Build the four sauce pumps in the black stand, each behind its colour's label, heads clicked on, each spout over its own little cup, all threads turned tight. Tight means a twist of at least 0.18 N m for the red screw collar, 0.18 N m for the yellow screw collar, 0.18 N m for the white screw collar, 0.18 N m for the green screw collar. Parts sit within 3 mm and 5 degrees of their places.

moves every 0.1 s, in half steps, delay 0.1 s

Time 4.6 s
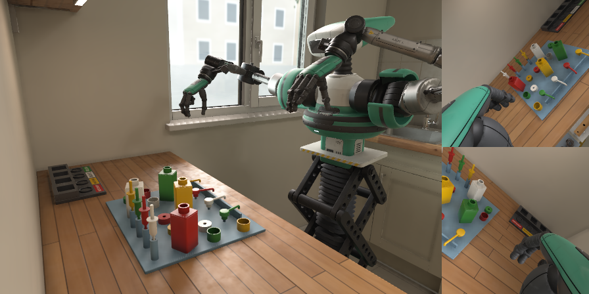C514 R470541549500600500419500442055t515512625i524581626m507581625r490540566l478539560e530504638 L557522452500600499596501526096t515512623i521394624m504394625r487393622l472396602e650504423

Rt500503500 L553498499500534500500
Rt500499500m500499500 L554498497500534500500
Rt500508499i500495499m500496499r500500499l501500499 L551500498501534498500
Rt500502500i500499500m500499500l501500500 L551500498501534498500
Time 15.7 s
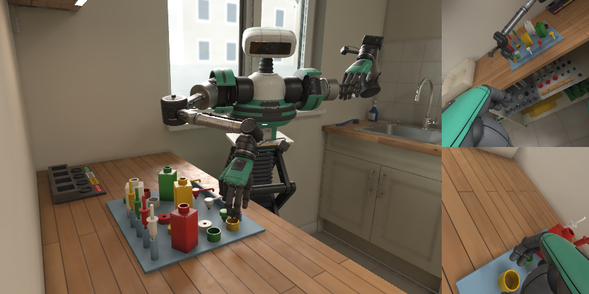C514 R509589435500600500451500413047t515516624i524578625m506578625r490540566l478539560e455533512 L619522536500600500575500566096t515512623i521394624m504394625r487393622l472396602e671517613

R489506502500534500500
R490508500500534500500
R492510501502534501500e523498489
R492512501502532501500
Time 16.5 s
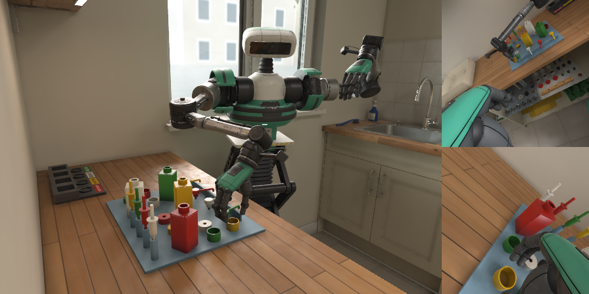C514 R505593435500600500419500442047t515516624i524578625m506578625r490540566l478539560e463536509 L619522536500600500575500566096t515512623i521394624m504394625r487393622l472396602e671517613

R500524500
hold
hold
hold
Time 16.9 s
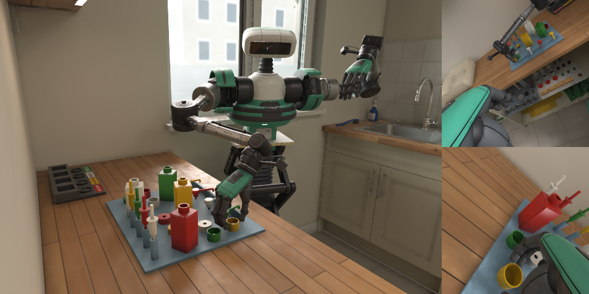C514 R505598435500600500418500443047t515516624i524578625m506578625r490540566l478539560e464538509 L619522536500600500575500566096t515512623i521394624m504394625r487393622l472396602e671517613

Rt500505500i500495500m500495500
Rt500511500i500489500m500489500
Rt500512500i500489500m500489500
R500494500500502500500t500504500i500499500m500499500r500500499
R500464500t500507498i499499499m500499498r500500497l500500498
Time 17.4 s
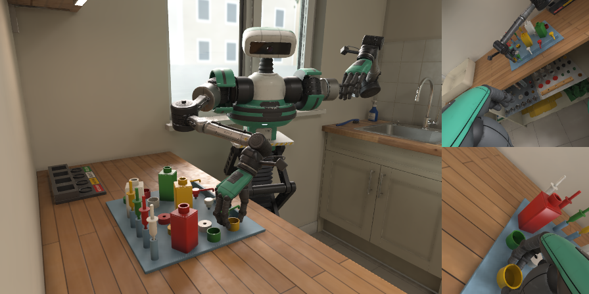C514 R505598435500600500418500443031t515523625i524569626m507569626r490540566l478539560e464538509 L619522536500600500575500566096t515512623i521394624m504394625r487393622l472396602e671517613

R497434500t501512497i499496499m500496498l501500497
R477416501500502500500t501510498r500500497
R453416503500506500500t501510498i499493499m500493499r500500497l501501498
R427428511499514502500r500500497l501500498e454466519
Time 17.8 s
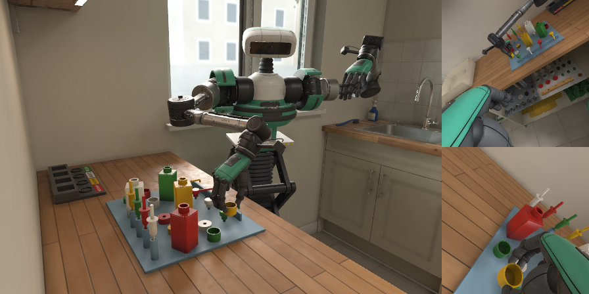C514 R501584435500600500417500444030t516525624i524570625m507570625r490540563l479540557e462534509 L619522536499600500575500566096t515512623i521394624m504394625r487393622l472396602e671517613

R410444521499522504500t500511497i499493498r500500497l500500498
R404456529499526504500r500500497l500500498
R402464535499526502500
R401470537499526502500i500494499r500501497l500501498
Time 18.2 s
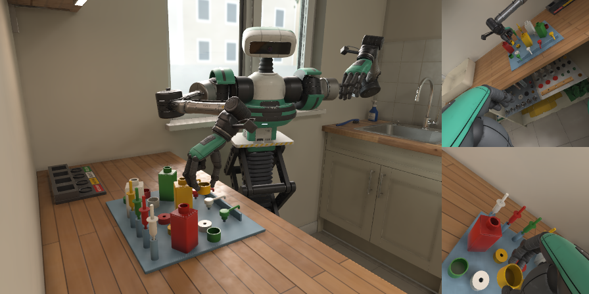C514 R482572440498600498409498458029t515525624i523569625m507569625r490540559l479540554e451528514 L619522536499600500575500566096t515512623i521394624m504394625r487393622l472396602e671517613

R400474538498528503500
R401478541498530503500
R399480543498530503500t501512498r499501499l500501498
R401484544498530503500
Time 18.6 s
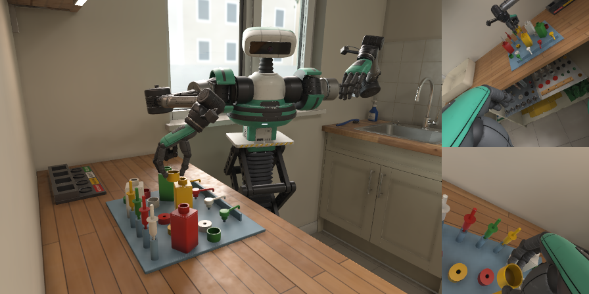C514 R460567448496600497402495479029t515525624i524569625m507569625r490541557l479541552e439526524 L619522536499600500575500566096t515512623i521394624m504394625r487393622l472396602e671517613

R401486544498530503500
R401488547496530502500r500502499
R400490548496532502500
R400492548496532502500
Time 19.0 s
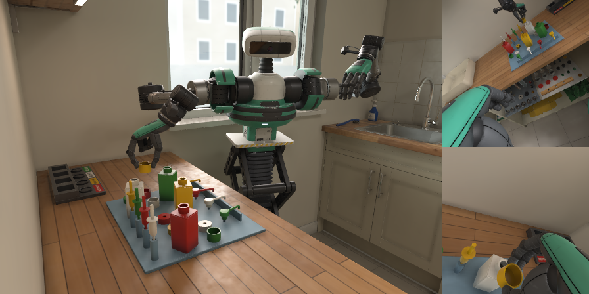C514 R438564458494600495400494501029t515525624i524569625m507569625r490542556l478542551e430524535 L619522536499600500575500566096t515512623i521394624m504394625r487393622l472396602e671517613

R403494548496532502500
R403496551496532502500
R403498551496532502500
R402500552495532504500
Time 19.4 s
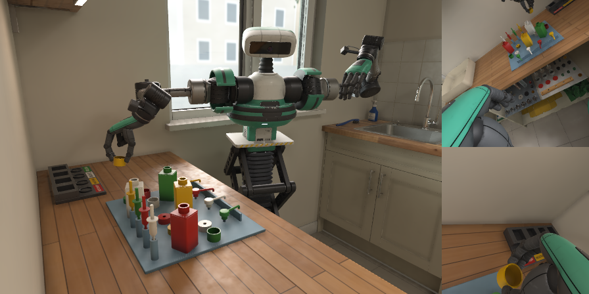C514 R417563468491599493404493526029t515525624i524569625m507569625r490543556l478542551e424522546 L619522536499600500575500566096t515512623i521394624m504394625r487393622l472396602e671517613

R404502554495532504500
R405506555494530501500
R407508556494530501500e489496539
R408512559494530501500e490498535
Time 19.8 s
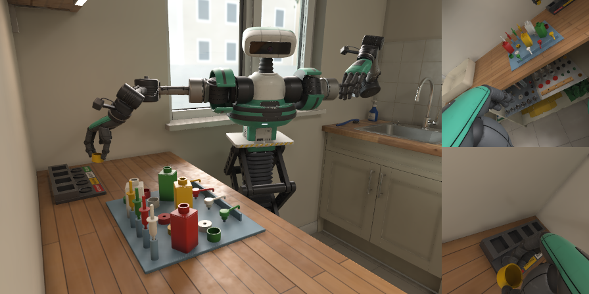C514 R396564480488599492412494548029t515525624i524569625m507569625r490543556l478542551e421519556 L619522537499600500575500566096t515512623i521394624m504394625r487393622l472396602e671517613

R409516560494530501500e492500534
R411520561493528502500
R417528563493526502500
R422534567494526501500
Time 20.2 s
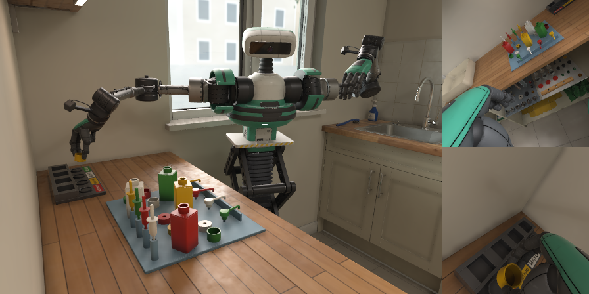C514 R376569493486598490425496566029t515525624i524569625m507569625r490543556l478542551e419519563 L619522537500600500575500566096t515512623i521394624m504394625r487393622l472396602e671517613

R429544567494526501500
R449558567494524501500
R468570564494522501500
R493568550496516502500
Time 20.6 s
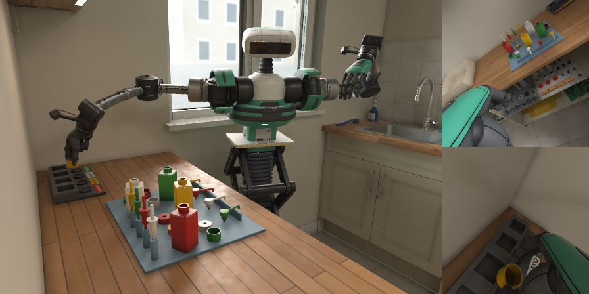C514 R363580507484598489438499579029t515525624i524569625m507569625r490543556l478542551e418518569 L619522536499600500575500566096t515512623i521394624m504394625r487393622l472396602e671517613

R512556534
R514532518500502500500
R505510506
hold
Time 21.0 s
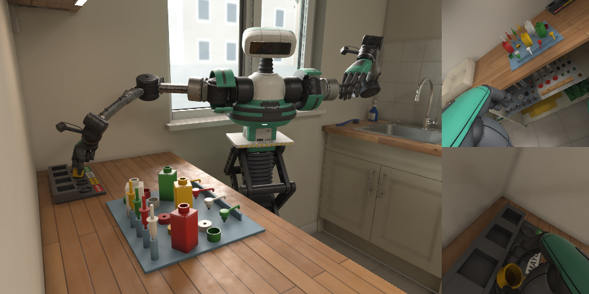C514 R364590513482598488443499582029t515525624i524569625m507569625r490543556l478542551e418518573 L619522537500600500575500566096t515512623i521394624m504394625r487393622l472396602e671517613

hold
hold
hold
R500498497
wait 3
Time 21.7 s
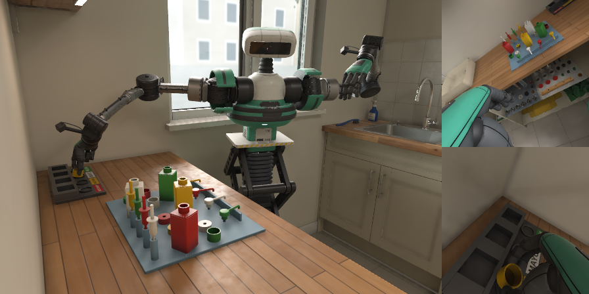C514 R364590513483598489443499582029t515525624i524569625m507569625r490543556l478542551e418518572 L619522537500600500575500566096t515512623i521394624m504394625r487393622l472396602e671517613

R505510504
R510520507
R511524508500500497500
R510522507
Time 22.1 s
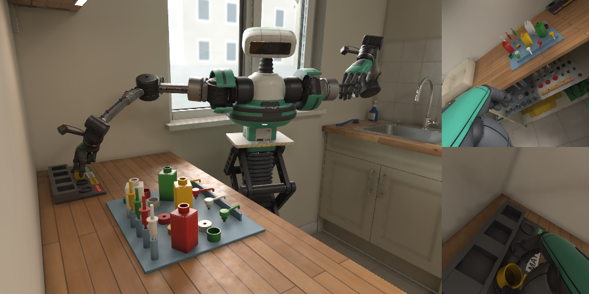C514 R365593514483598489443500582029t515525624i524569625m507569625r490543556l478542551e418518573 L619522537500600500575500566096t515512623i521394624m504394625r487393622l472396602e671517613

R505518504
R502514501
R506508502
R508502506501500498500
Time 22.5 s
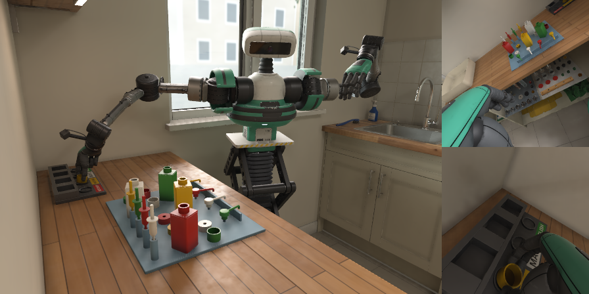C514 R366597515484598488443500582029t515525624i524569625m507569625r490543556l478542551e418518572 L619522537500600500575500566096t515512623i521394624m504394625r487393622l472396602e671517613

R500500503508500489500
R494504498515500479500
R492506494515500476500
R493506492513500479500
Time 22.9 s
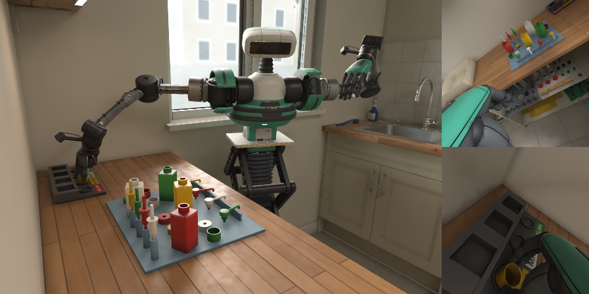C514 R366597515494600495443500582029t516525624i525569625m507569625r490543556l478542551e418519569 L619522537499600500575500566096t515512623i521394624m504394625r487393622l472396602e671517613

R497504498507500488500
R500500500
hold
hold
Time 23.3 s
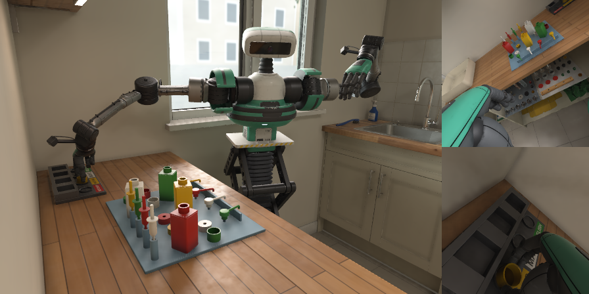C514 R366598514502600500443501582029t516525624i525569625m507569625r490543556l478542551e419520564 L619522536500600500575500566096t515512623i521394624m504394625r487393622l472396602e671517613

R500502500502498501500t500509498i499495499m499496498
Rt500503500i500498500m500499500
R500500500500502500500t500499500i500501500m500501500
Rt500499500i500501500m500501500
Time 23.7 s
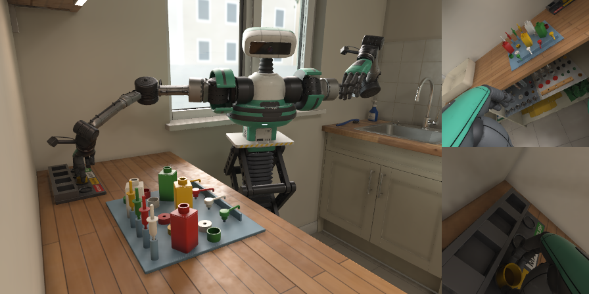C514 R366598514501600500442500582031t516524625i525569625m506569625r490543556l478542551e419520564 L619522536500600500575500566096t515512623i521394624m504394625r487393622l472396602e671517613

R500500500500500500500t500498500i500502500m500502500
R500496500500498500500t500498500i500503500m500503500
R492470497t500495500i500506500m500506500r500499501l500499501
R483442490500498500500t499494500i499506500m500506500r500499502
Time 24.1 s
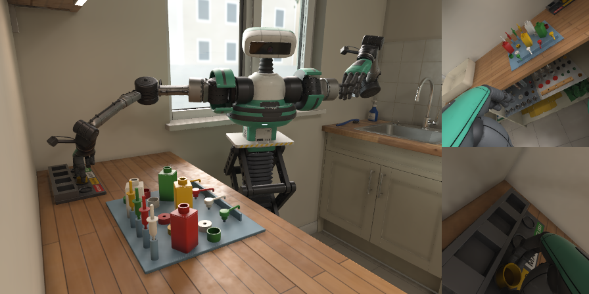C514 R366597514501600500442501582036t516522625i525572625m507572625r490543556l478542551e419520564 L619522536500600500575500566096t515512623i521394624m504394625r487393622l472396602e671517613

R477434483500486500500r500498506l501498505
R477438478500472500500m500502500r500499504l501499504
R478442476500466500500e498500513
R480446476499464502500r500498503l501498503
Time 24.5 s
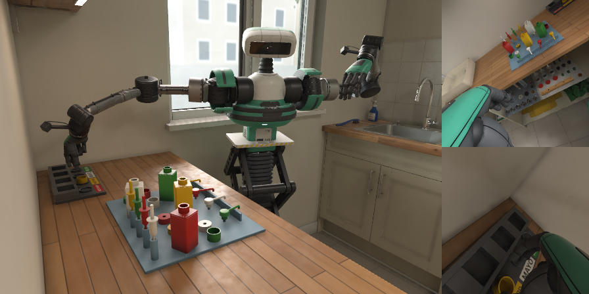C514 R361583510502600500432501573046t515516625i524578625m507577625r490541561l479540555e419519565 L619522537500600500575500566096t515512623i521394624m504394625r487393622l472396602e671517613

R485450477499462502500r500498503
R492450477500462503500r500499503l500499502
R502452474499464502500r500500502l500500501
R508456471500464500500l500501501
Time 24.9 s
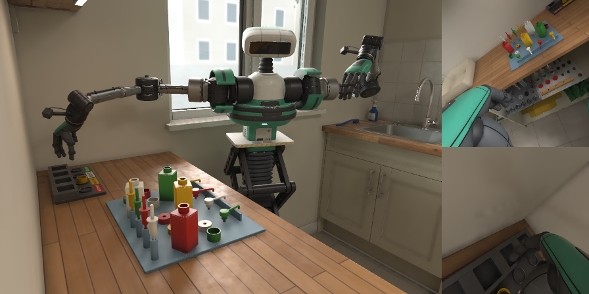C514 R358572505501600500414500551047t515516625i524578625m507578625r490539564l479538558e418519568 L619522537500600500575500566096t515512623i521394624m504394625r487393622l472396602e671517613

R518462471500464500500r500501501
R527468473500464500500r500501501l500501501
R533476475498462499500
R539482477498462499500
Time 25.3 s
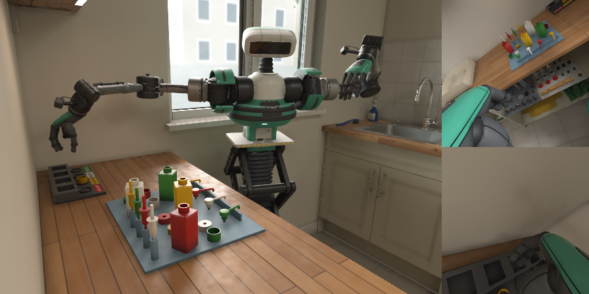C514 R363564499501600501403500526047t515516625i524578625m507578625r490540566l479539559e418517572 L619522536500600500575500566096t515512623i521394624m504394625r487393622l472396602e671517613

R543490479500464500500
R546494481500464500500
R546498484498464499500
R545502486498464499500
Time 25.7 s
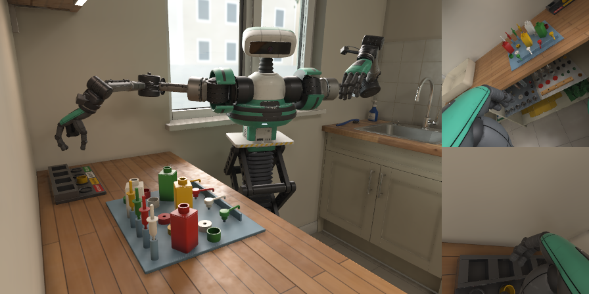C514 R372562495500600500400500498047t515516625i524578625m507578625r490540566l479539559e418516578 L619522536500600500575500566096t515512623i521394624m504394625r487393622l472396602e671517613

R544506487500464500500
R544508487500462500500e503506527
R545508489498462499500
R545510489498464499500
